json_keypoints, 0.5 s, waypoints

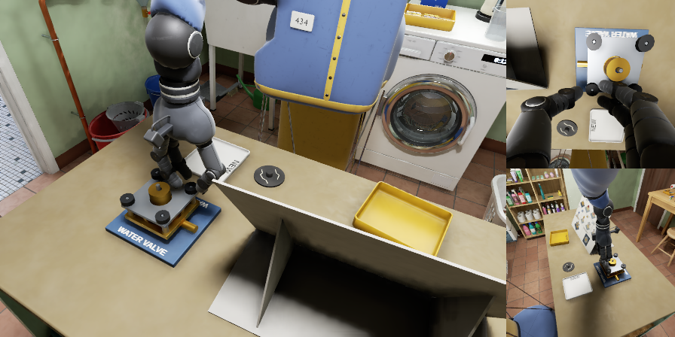R 688 -108 106, 0 0 -100, -17 -99 0, 26, tips 0 -25 176, 15 23 178, -15 23 178. Camera 1090 161 552, -71 -25 -66, -36 93 3
{"arm": {"points": [687.3, -108.1, 226.2, 691.5, -85.5, 106.2, 684.0, -130.7, 106.2], "thumb": [0.0, -25.0, 176.5], "index": [15.2, 23.4, 178.2], "middle": [-15.2, 23.3, 178.3]}}

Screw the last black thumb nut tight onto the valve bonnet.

{"arm": {"points": [684.4, -108.7, 222.9, 667.9, -93.0, 102.9, 701.5, -124.2, 102.9], "thumb": [0.0, -25.1, 176.5], "index": [15.2, 22.6, 178.1], "middle": [-15.2, 23.2, 178.3]}}
